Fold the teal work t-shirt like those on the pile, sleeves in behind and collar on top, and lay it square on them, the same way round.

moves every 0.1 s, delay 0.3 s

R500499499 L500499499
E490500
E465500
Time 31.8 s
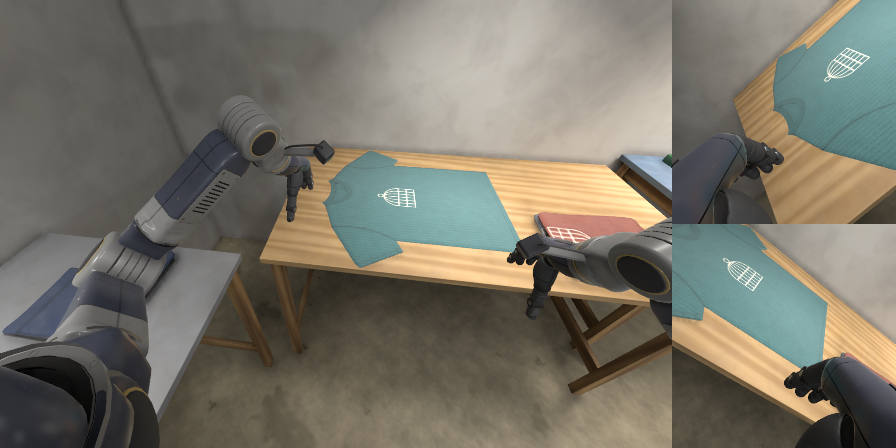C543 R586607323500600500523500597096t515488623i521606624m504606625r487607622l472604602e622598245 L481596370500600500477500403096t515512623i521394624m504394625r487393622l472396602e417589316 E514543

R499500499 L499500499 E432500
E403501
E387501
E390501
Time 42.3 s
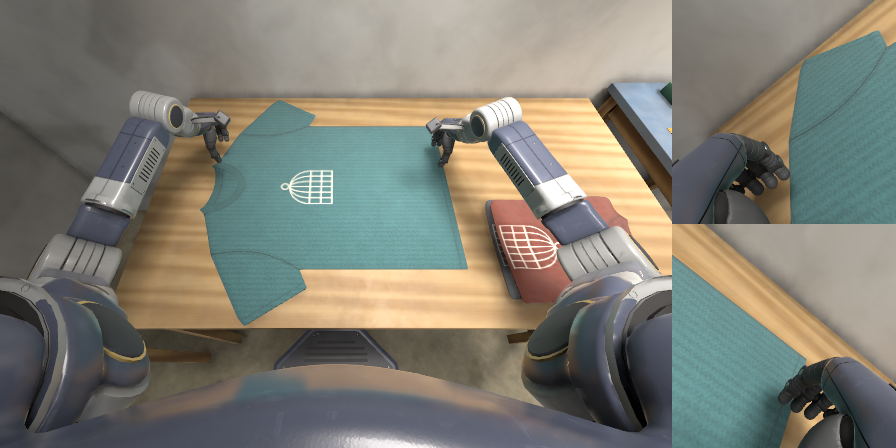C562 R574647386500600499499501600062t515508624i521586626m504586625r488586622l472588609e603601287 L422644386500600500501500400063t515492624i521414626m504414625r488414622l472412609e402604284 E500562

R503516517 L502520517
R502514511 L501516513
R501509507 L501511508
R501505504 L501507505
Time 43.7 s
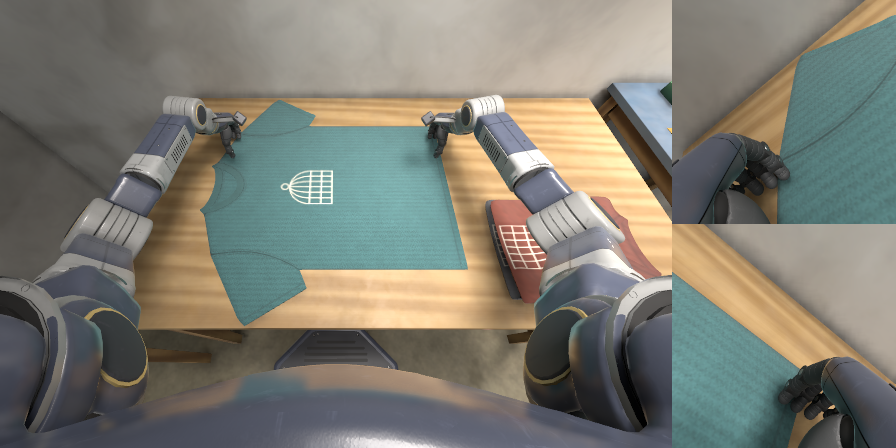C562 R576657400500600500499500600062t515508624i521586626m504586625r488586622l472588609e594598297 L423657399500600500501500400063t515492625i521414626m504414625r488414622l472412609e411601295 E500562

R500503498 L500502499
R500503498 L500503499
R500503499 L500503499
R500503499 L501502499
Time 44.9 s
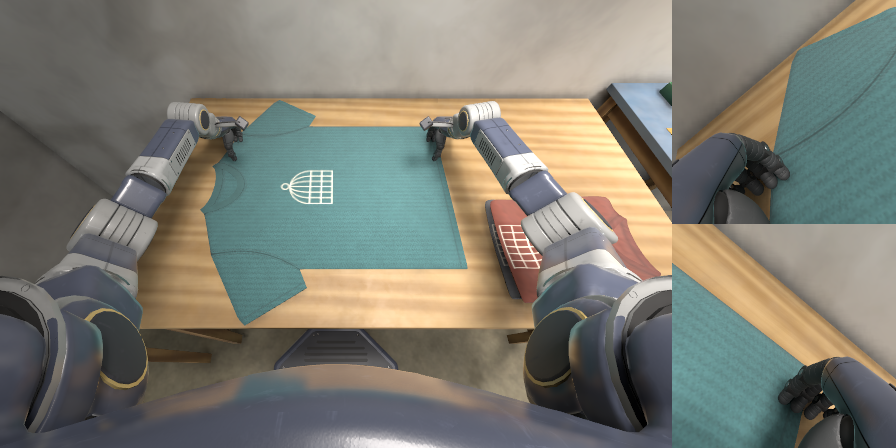C562 R576660401500600501499499600063t515508624i521586626m504586625r488586622l472588609e593599298 L423660400500600501501501400063t515492624i521414626m504414625r488414622l472412609e412602296 E500562

Rt500506500i500496500m500495500r500495500l500495500 Lt500495500i500505500m500505500r500505500l500505500
hold
Ri500496500r500495500l500496500 Lm500505500r500505500l500504500
Rt500505500i500495500m500495500r500495500l500496500 Lt500495500i500505500m500505500r500505500l500504500
Rt500505500r500495500l500495500 Lm500505500r500505500l500505500
Rt500505500i500495500m500496500r500495500 Lt500495500i500505500m500505500r500505500
Rt500505500i500495500m500496500r500495500l500496500 Lt500495500i500505500m500505500r500505500l500504500
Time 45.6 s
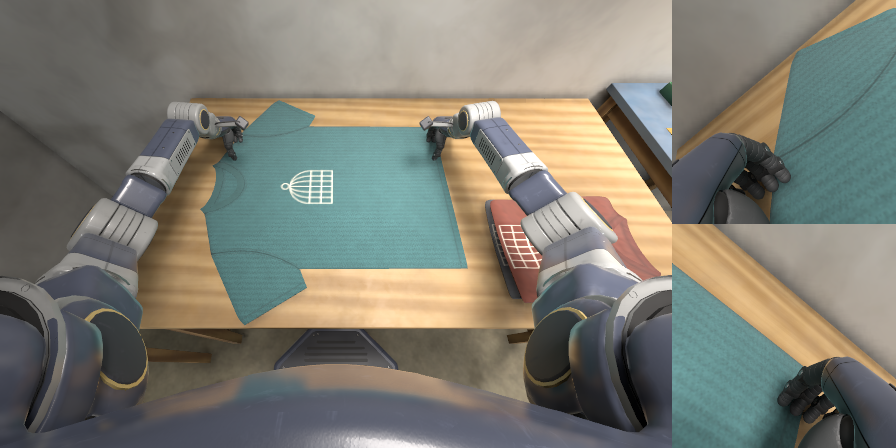C562 R576660401500600501499499600056t515510624i521582626m504582625r488580622l473583609e593599298 L423660400500600501501501400056t515490624i521418626m504419625r488419622l473417609e412602296 E500562

Rt500505500i500495500m500496500r500495500l500495500 L499504498i500505500m500505500r500505500l500505500
Rt500505500i500495500m500496501r500495500l500495500 Lt500495500i500505500m500505500r500505500l500505500
Rt500505500i500495500m500496501r500495500l500495500 L499503498t500495500i500506500m500505500r500505500l500505500
Rt500505500i500494500m500495500r500495500l500495500 Lt500494500i500506500m500505500r500505500l500505500
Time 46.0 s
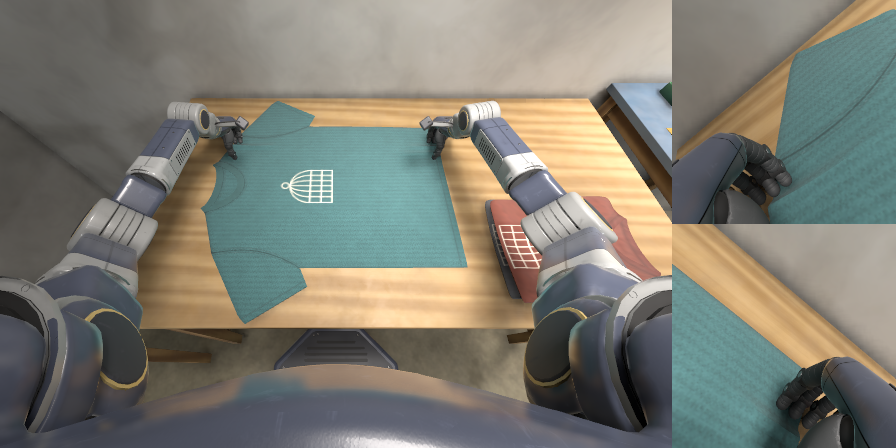C562 R576660401500600501499499600049t515513624i521578626m504577625r488574622l472577609e593599298 L423660400500600501501501400048t515487624i521423626m504425625r488426622l472423609e412602296 E500562

Rt500505500i500494500m500495500r500495500l500495500 Lt500494500i500506500m500505500r500505500l500505500
Rt500506500i500494500m500495500r500495500l500495500 Lt500494500i500506500m500505500r500505500l500505500
Rt500506500i500494500m500495500r500495500l500495500 Lt500494500i500506500m500505500r500505500l500505500
Rt500506500i500494500m500495500r500495500l500495500 Lt500493500i500506500m500505500r500505500l500505500
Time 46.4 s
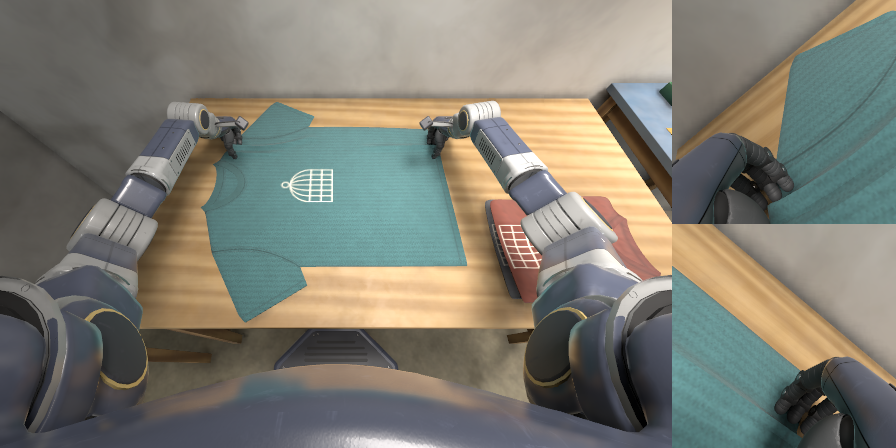C562 R576660401500600501499499600041t515516624i521572626m504572625r488567622l472570609e593599298 L423660400500600501501501400039t515484625i521429626m504431625r488433622l472430609e412602296 E500562

Rt500507500i500493500m500495500r500495500l500495500 Lt500493500i500507500m500505500r500505500l500505500
Rt500507499i500493499m500495500r500495500l500495500 Lt500492500i500507500m500505500r500505500l500505500
Rt500507499i500493499m500495500r500494500l500494500 Lt500492500i500507500m500506500r500505500l500506500
Rt500507500i500494500m500495500r500494500l500494500 Lt500491499i500507499m500506499r500505500l500506500
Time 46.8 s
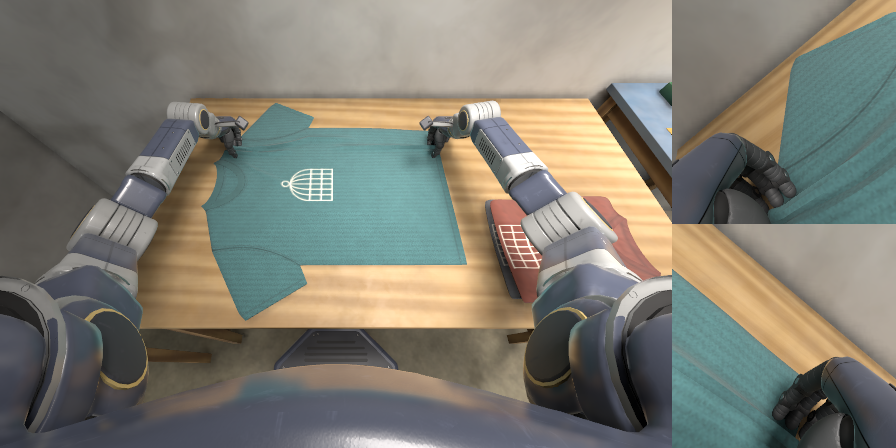C562 R576660401500600501499499600030t515520625i521566626m504565625r488561622l472563609e593599298 L423660400500600501501501400028t515479625i521436626m504437626r488439622l472437609e412602296 E500562

Ri500495500m500496500r500494500l500494500 Lt500491499i500508499m500506499r500505500l501506500
Rt500506500i500495500m500496500r500494500l501494500 L500503499t500492499i500507499m500505500r500505500l501506500
Rt500508499i500494499m500495500r500494500l501494500 Lt500493499i500506499m500504500r500506500l500506500
R500504499t500508499i500494499 Lt501498500i500506499m500505500r500505500
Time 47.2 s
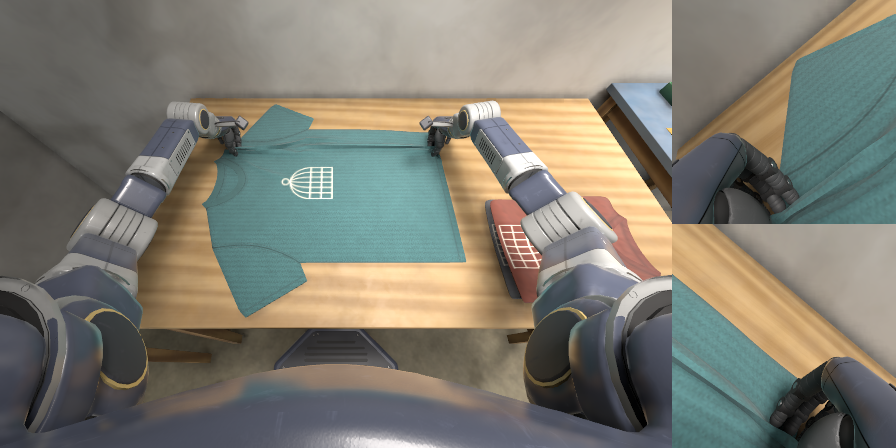C562 R576660401500600501499499600017t515526625i521558626m504559625r488554622l472556609e592599298 L423660400500600501501501400013t515472625i521444626m504444625r488445622l472444609e412602296 E500562

Rt500508499i500494499m500495500 Lm500506500
Rm500495500 L499503498t501496499i500503499m500504499
Rt500501500i500495499m500495500 Lt502481495i499508497m500504497
Ri500495499m500495500 Lt503468489i498514494m500507496
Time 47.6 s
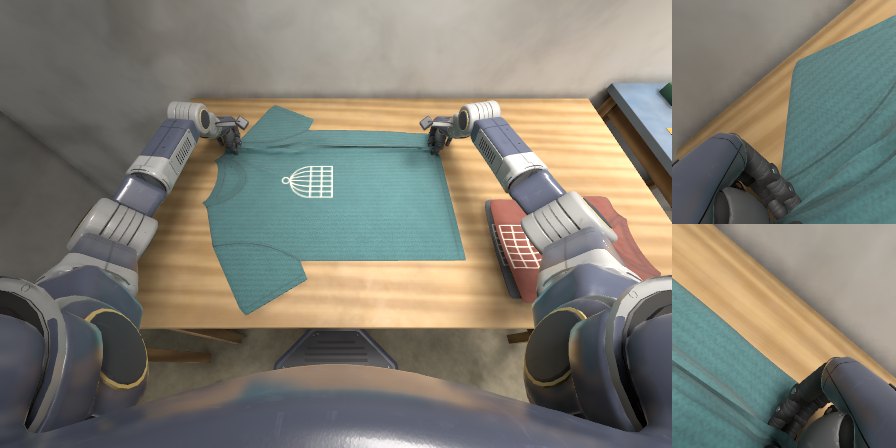C562 R576660401500600500499500600007t515531625i521553625m504554625r488547622l473549610e592599299 L423660400500600500501500400006t514470625i521450626m504449626r488452622l472451610e412602296 E500562

Rt500511498i499496499m500498499 Lt505461482i497519491m501510494
Rt502525492i498490496m500495497 Lt505462482i497520490
Rt504537484i498483492m501492495 Lt505462482i497520490m501511494
Rt504539481i498480490m501490494
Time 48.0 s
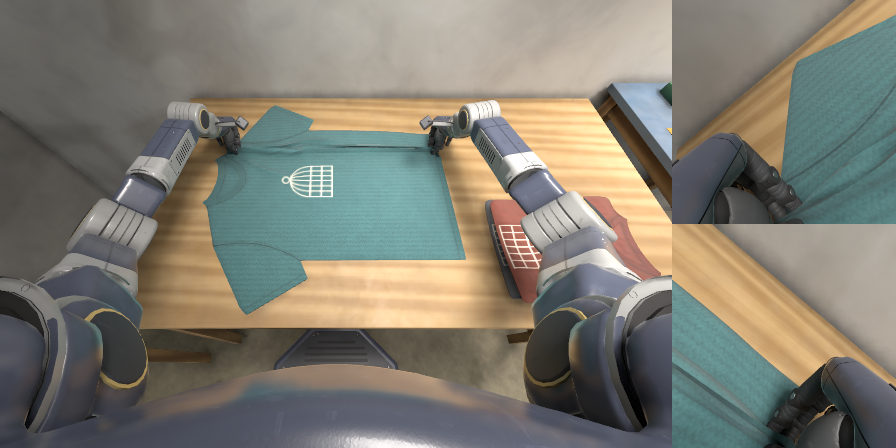C562 R576660401500600501499499600004t515531625i522550625m504549626r488547622l473549609e592599298 L423660400500600500501500400002t515467625i521450625m503450626r488453622l472451609e412602296 E500562

Li497521490
Rt504538482 Lt505462482
R500505498 L499502499
Rt504538482m501489495
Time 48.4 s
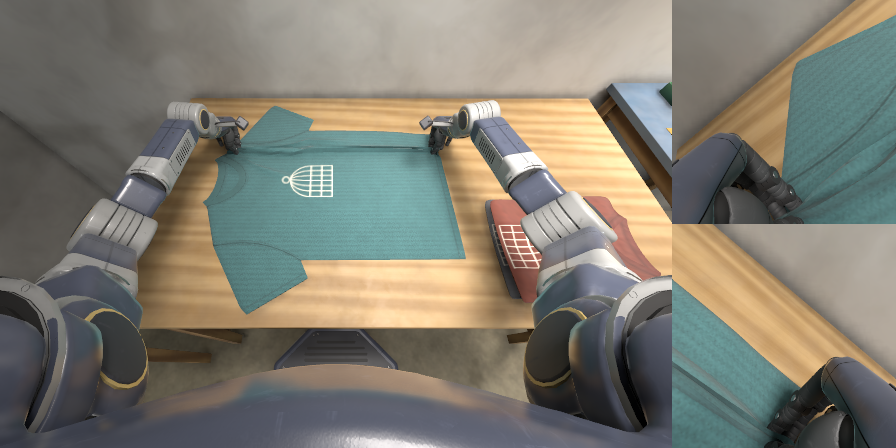C562 R576660401500600500499500600001t515534625i521550625m504550625r488547622l473549609e592599299 L423660400500600500501500400001t515466625i522450626m503450625r488453622l472451609e412602296 E500562

R500504498 Lm503511494
hold
L499503499m501512494
Lt504461481
L500502499
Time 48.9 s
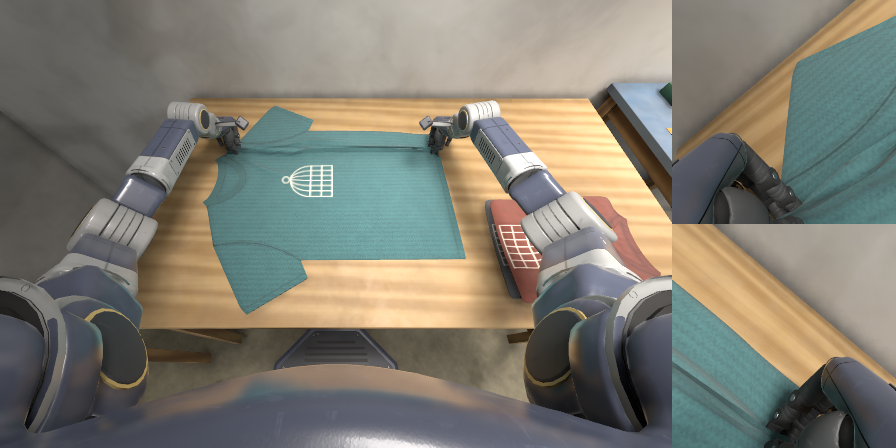C562 R576660401500600501499499600001t516534625i521550626m503550625r488547622l473549609e593599298 L423660400500600500501500400001t515466625i521450625m508450626r488453622l472451609e412602296 E500562

Ri497479490
R501505498
Rt504538482
hold
Rm502489495
Rt504539482
Rt504539481
R500505498m501489494
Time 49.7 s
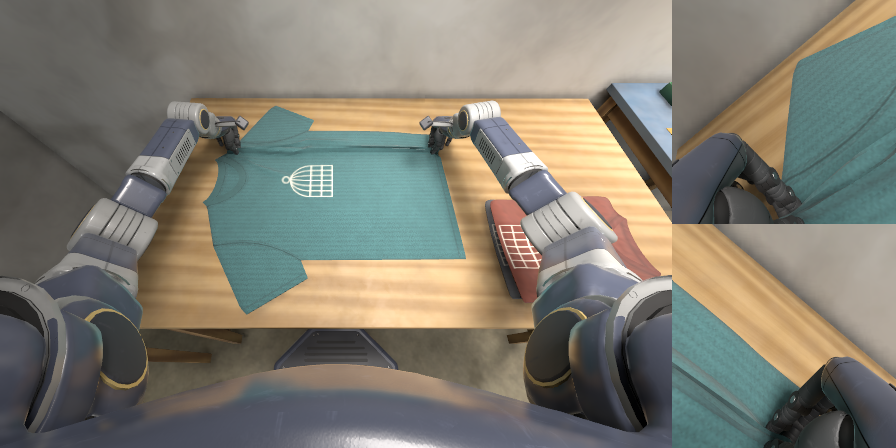C562 R576660401500600501499499600001t516534625i522550626m503549626r488547622l473549609e593599298 L423660400500600500501500400001t516467625i521450625m508450626r488453622l472451609e412602296 E500562

hold
R500504498
hold
hold
R500505498
